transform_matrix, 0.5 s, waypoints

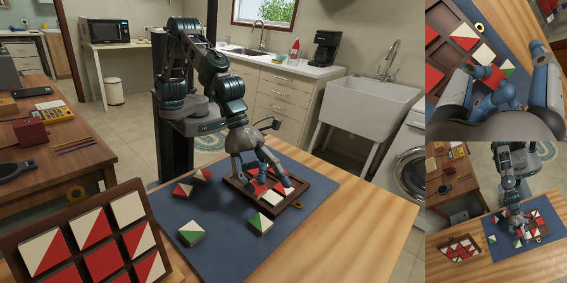R 667 -179 95, 55 4 -84, 15 -99 4, 27, tips 0 -23 158, 94 0 157, 0 23 159, 23 0 99. Base. Camera 970 -569 494, -68 52 -51, 58 81 6
matrix: 0.825 0.145 0.546 0.667 0.146 -0.988 0.043 -0.179 0.546 0.044 -0.837 0.095; gripper: 0.027; thumb: 0.000 -0.023 0.158; index: 0.094 0.000 0.157; middle: 0.000 0.023 0.159; ring: 0.023 0.000 0.099
base: 0.000 0.000 0.000

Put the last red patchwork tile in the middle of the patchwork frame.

matrix: 0.840 0.112 0.531 0.629 0.135 -0.991 -0.004 -0.086 0.526 0.075 -0.847 0.085; gripper: 0.013; thumb: 0.000 -0.013 0.154; index: 0.093 0.000 0.157; middle: 0.000 0.009 0.153
